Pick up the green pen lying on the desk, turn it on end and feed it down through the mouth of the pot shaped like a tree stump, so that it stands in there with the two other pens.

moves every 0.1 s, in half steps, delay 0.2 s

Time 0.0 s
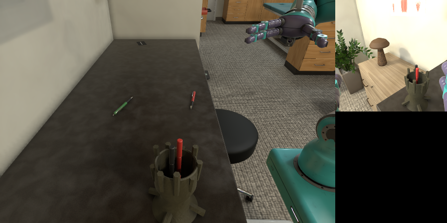C535 R553530353441507420420505560106t500437622i510562623m490562623e617514341

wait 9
R497500503502500499500t500501500i500499500m500499500
R479504518507506496500t500509500i500491500m500491500
R456510538516512494500t500512500i500488500m500488500
R440516552521516490500t500511499i500489499m500489499
R430520563524518487500t500508499i500490499m500490499
R427526566525520486500t500506500i500489496m500489496
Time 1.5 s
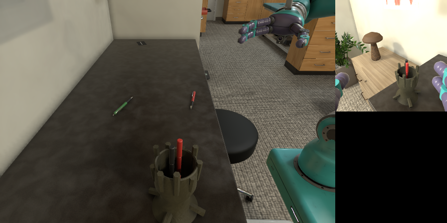C535 R547532358437515424423502564091t500446623i510552624m490552624e616514345

R427530566525520486500t500506500i500488492m500488492
R429532567525520486500t500506498i500486487m500486487
R429534567524520485500t500507495i500488489m500488489
R430538566522520483500t500508492i500490494m500490494
R432540565522520483500t500509489i500490498m500490498
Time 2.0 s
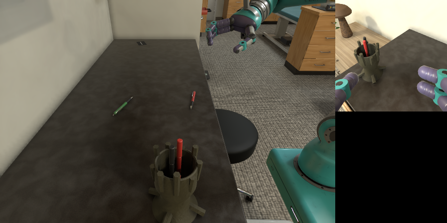C535 R527540376430539440434496575061t500457621i510532613m490532613e608513357

R433542563521518482500t500511490i500494499m500494499
R433544563520518483500t500509494i500495500m500495500
R433548563517518486500t500507498i500496500m500496500
R434550565513518491500t500506500
R435552562510518496500t500508500
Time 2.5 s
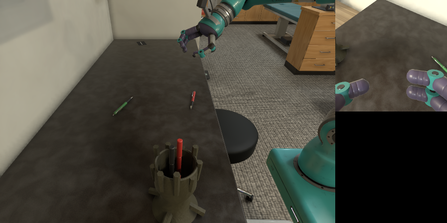C535 R509551394431560460445492583035t500472608i510521609m490521609e596516369

R436554561507516499500t500507499i500499499m500499499
R435556559507516502500t500502500i500499500m500499500
R435558559508518503500t500500499i500497499m500497499
R437560555508518503500t500503498i500495498m500495498
R437562552505518503500t500501500i500501500m500501500
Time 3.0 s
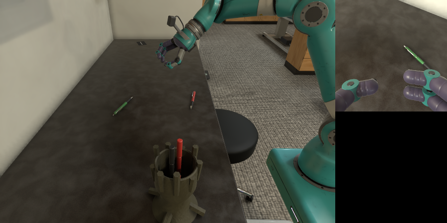C535 R491566410428565475457487589025t500480608i510519609m490519609e582523380

R435564551505518506500i500502501m500502501
R437566549505516509500
R436568542504512510500
R438568535502508511500
R444562524502504511500
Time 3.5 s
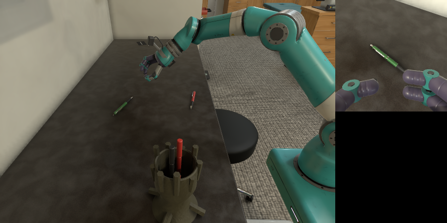C535 R474582424422562488471482594023t500480608i510518609m490518609e569535388

R455550512501502510500
R476530505
hold
hold
R500500500
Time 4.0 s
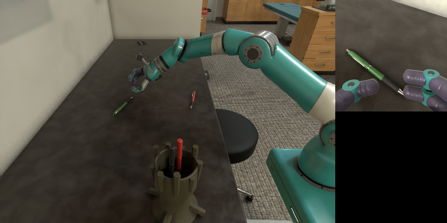C535 R463595428418557490475479595024t500480608i510518609m490518609e560549394

R495504497t500496500i500504500m500504500
R477514486496502495500t500488501i500512500m500512500
R458526473491502489500
R454536471488502484500
R465540478488502484500
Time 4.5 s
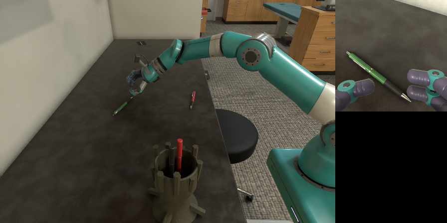C535 R460597426419558490475482595037t500474609i510525609m490525609e558551394

R480538486491504489500i500502500m500502500
R486534491493502492500
R492528494t500500499
R496522498
R497514500
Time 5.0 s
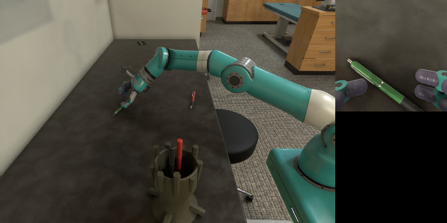C535 R453607421426566486475493597048t500468609i510531609m490531609e550568394

R500512500
R500510500
R500506500
hold
hold
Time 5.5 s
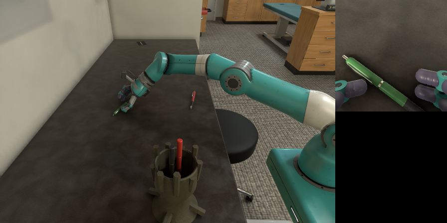C535 R452610421426566486475493597048t500468608i510531609m490531609e549570394

R500500500
hold
Rt500506500i500496500m500496500
Rt500507500i500495500m500495500
Ri500495500m500495500
Rt500504500i500495500m500495500
R500500500503500500500i500495500m500495500
Ri500495500m500495500
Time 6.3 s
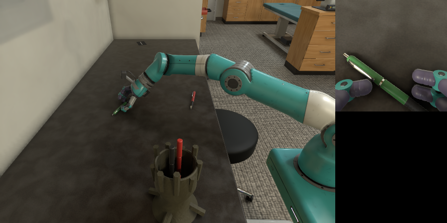C535 R452611421426566486475493597038t500474608i510527609m490527609e549570394

Rt500496500i500495500m500495500
R500500500503500500500i500495500m500495500
Ri500495500m500495500
Ri500495500m500495500
R500500500502500499500i500495500m500495500
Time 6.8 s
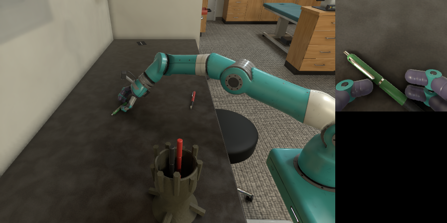C535 R452611421426566487475491596032t500473608i510520609m490520609e550569393

R500500500504500499500i500495500m500495500
Ri500495500m500495500
R500500500503500500500i500495500m500495500
R500500500503500500500i500495500m500495500
R500500500506500500500i500495500m500494500
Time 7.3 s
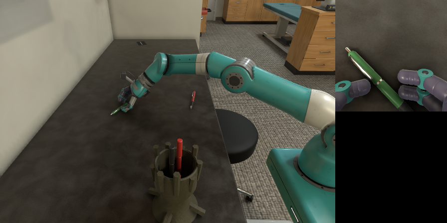C535 R452611421426567489475489596026t500472608i510513609m490513610e550568393

R500500500506500500500i500495500m500494500
R500500500506500500500i500495500m500494500
R500500500507500499500t500509499i500499499m500498499
R499502498t500511499i500498499m500498499
R499502498504502499500
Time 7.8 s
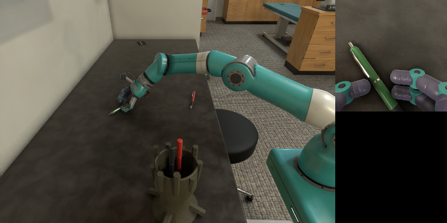C535 R452610421426567492475484596019t500472608i510505610m490506610e550565392

Rt500506499i500498499m500498499
R500500500i500498500
Rt500503500i500498500m500497500
Ri500498500
Rt500503500i500498500m500497500
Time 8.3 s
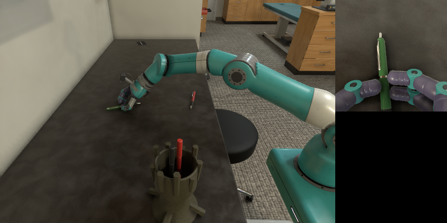C535 R452611421426568494476481595006t500483607i510503608m490504609e550564391

Ri500498499m500497499
R507500496t500503499i500498500m500496499
R516502491
R528502486
R537502481
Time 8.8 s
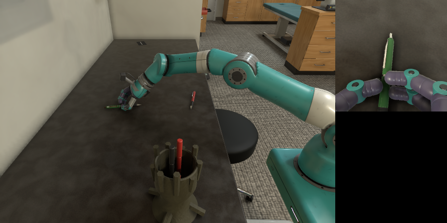C535 R453610421426568495476481595003t500484608i510500608m490503610e550562391

R544502478
R551502477
R559502473t500505498i500498499m500494497
R563502469
R568502465i500498499
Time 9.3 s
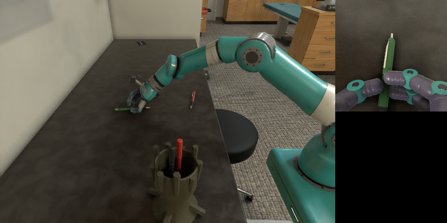C535 R463610416426567495476481595003t500484608i510500608m490503610e557547387

R572502464
R574502463
R575502461
R577502460
R574502463
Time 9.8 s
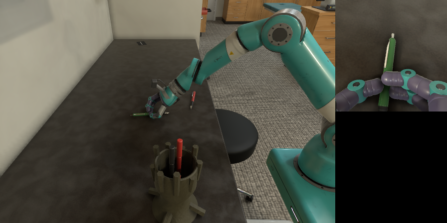C535 R482610407426567495476481595001t500485609i510498608m490503610e568533382

R563502469
R546502476
R524502487
R507502496
hold
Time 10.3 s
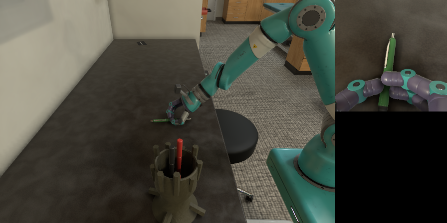C535 R499610398426567495476481595001t500485609i510498607m490504610e578524376

hold
R500500500500500500500
hold
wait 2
Rt500503499m500496498
R497502500500498503500t500501500m500499500
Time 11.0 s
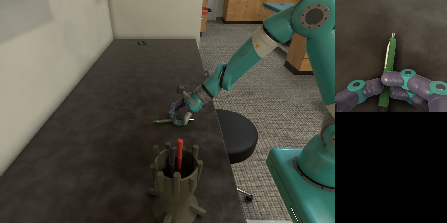C535 R501610398426568495476481595001t500485609i510498607m490503610e579523376

R497500500498498501500t500499500i500501500m500501500
R500496500499500498500t500497500i500503500m500503500
R497484500500504494500t500496499i500505500m500505500
R496470498501506492500t500493500i500513501m500512500
R494472500502506487500t500493499i500517501m500514499
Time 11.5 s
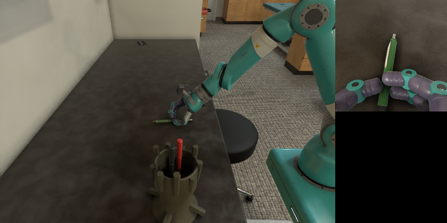C535 R500610398427568494475482595004t500483609i510499607m490505610e579523376

R494482500502508485500t500497500m500510499
R494488500501508486500t500502500i500510501
R494490500501510486500t500503500
R494492500500510484500
R493492501500510484500
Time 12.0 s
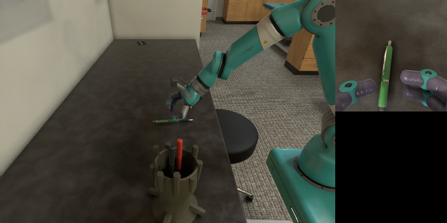C535 R499604397435576500480483596025t500479608i510517609m490518609e581521372

R493494501500510482500
R493494501499512480500
R490496501497514476500
R484498500498518470500
R480500501497522463500
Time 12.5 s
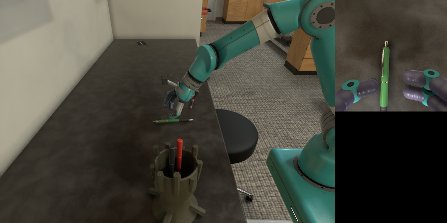C535 R497603397449586505487487598024t500480608i510518609m490519609e579522370

R477504504493524458500
R480508504491522463500
R484510503494518471500
R493506501497510484500
R497502500
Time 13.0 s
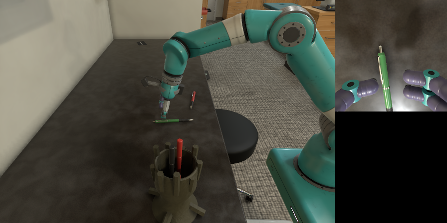C535 R493604398481598506503494600024t500480608i510518609m490519609e565531372

hold
hold
R495518494495490488500t500501500
R488534489492482478500t500504499i500498500m500498499
R486540491493484480500t500502500m500498500
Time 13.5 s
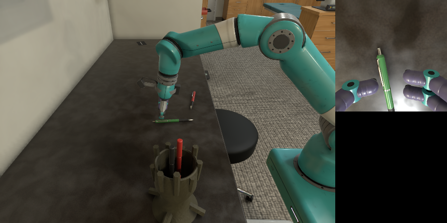C535 R492604398486599505504495600024t500480608i510518609m490519609e561535373

R493534495495488485500t500502499m500498499
R500522497t500503499i500498499m500497499
R500516500500498497500t500500501i500500501m500499500
R500508500t500499501m500500501
Ri500501501m500501501
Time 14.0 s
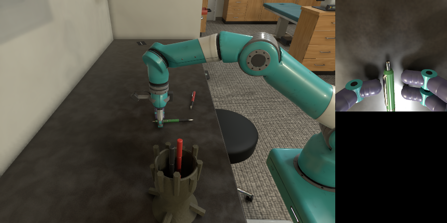C535 R491613396500600500493500600018t500484607i510516609m490516608e552546375

hold
Rt500498501
Rt500503501i500497501m500497501
R498504501500502500500t500504501i500496501m500496501
Rt500505500i500495500m500495500
Ri500495500m500495500
R499504498t500503500i500495500m500495500
Ri500495500m500495500
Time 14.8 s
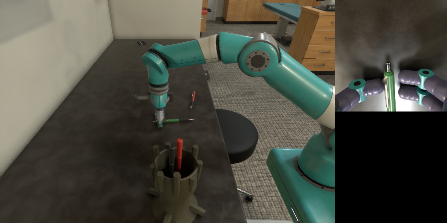C535 R490613396500600500494500600012t500487608i510513609m490513609e552546375

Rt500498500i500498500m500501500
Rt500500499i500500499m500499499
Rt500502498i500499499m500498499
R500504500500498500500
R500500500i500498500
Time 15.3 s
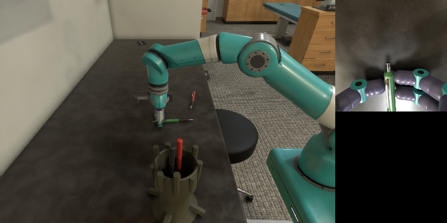C535 R490613396500600500494500600008t500487608i510509609m490510609e552546375

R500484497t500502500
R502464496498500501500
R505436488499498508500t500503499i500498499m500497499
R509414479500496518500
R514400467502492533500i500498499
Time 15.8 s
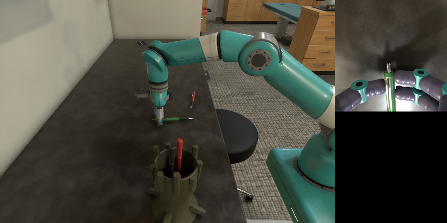C535 R490610395500600500493500600007t500488607i510509609m490509609e552545374

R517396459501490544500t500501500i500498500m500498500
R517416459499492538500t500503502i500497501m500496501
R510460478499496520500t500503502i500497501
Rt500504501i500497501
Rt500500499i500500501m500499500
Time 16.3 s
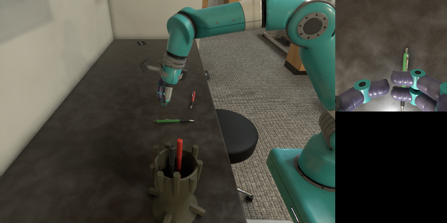C535 R494585387471596500487496599000t500492607i510506608m490505608e572525367

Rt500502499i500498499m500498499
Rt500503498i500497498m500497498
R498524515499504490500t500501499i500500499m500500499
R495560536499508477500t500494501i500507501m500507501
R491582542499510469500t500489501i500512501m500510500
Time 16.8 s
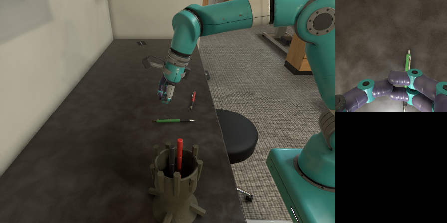C535 R494584386468595500486496599000t500495607i510503609m490502609e574524366

R492586536500512466500t500489501i500512501m500513501
R495578525499512469500i500508500
R498568515499508477500
R499552508499504487500
R501536504
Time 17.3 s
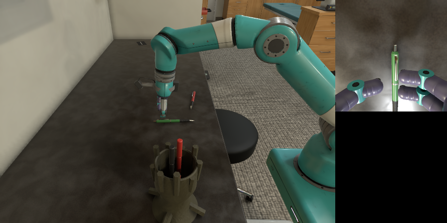C535 R493604395494600500495500600016t500484608i510515609m490514609e557539373

R498524501
R498516501
R500508500
R500504500
hold
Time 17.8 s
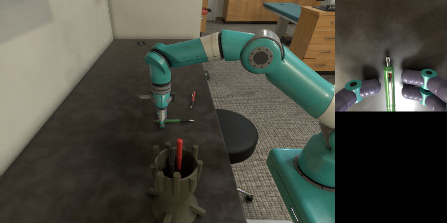C535 R492613396500600500497500600020t500483608i510516609m490517609e553544375

hold
R500504500500502500500t500505500i500496500m500495500
hold
Rt500505500i500496500
Ri500496501m500496501
Rt500502501i500496501m500496501
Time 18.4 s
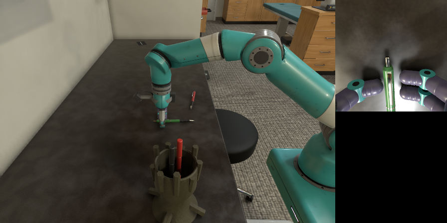C535 R493613396500600500498500600014t500486608i510514608m490514609e553544375

Rt500502501i500496501m500496501
Rt500498500i500495500m500500501
R499504498t500500499i500499500m500499500
Rt500502498i500499499m500498499
R499502498500498500500
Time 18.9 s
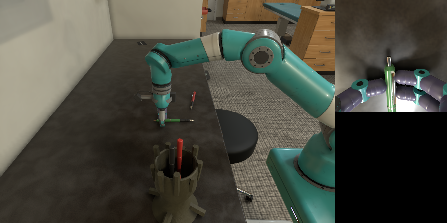C535 R493613396500600500498500600007t500488608i510509609m490510609e553544375

R499498498t500504498i500499499m500498499
R500492500t500503499
R500484500
R500480500i500498499
R500480500
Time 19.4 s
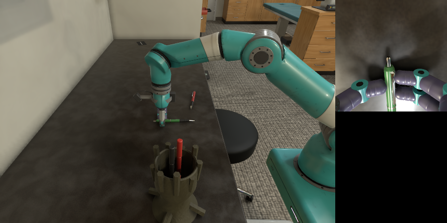C535 R492613396500600500497500600006t500489607i510509609m490509609e553544375

R500482500m500497499
R500488500
hold
hold
hold
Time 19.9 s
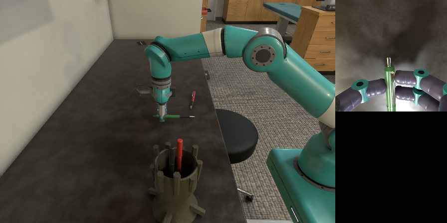C535 R493608396500600500497500600006t500489607i510509609m490509609e554543374

R502484499
R502464496500500503500
R504438486501498510500
R507418478500494518500
R512404465502492533500
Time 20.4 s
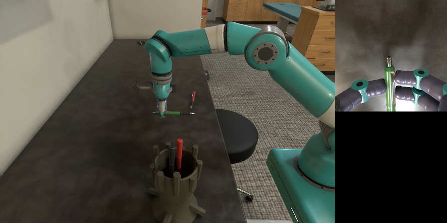C535 R493603396498600500497500600006t500489607i510509609m490509609e555541374

R517398456501490544500
R521400445498488549500
R523406438496486551500
R523412432495484549500
R525418425494482551500
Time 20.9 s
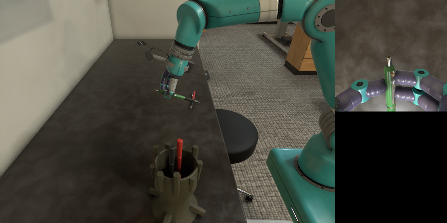C535 R496577384462593499488497599006t500489607i510509609m490509609e576522365

R524426421491478550500
R524432418488476547500
R524440421487478543500
R522450425487478540500
R519460430485478537500
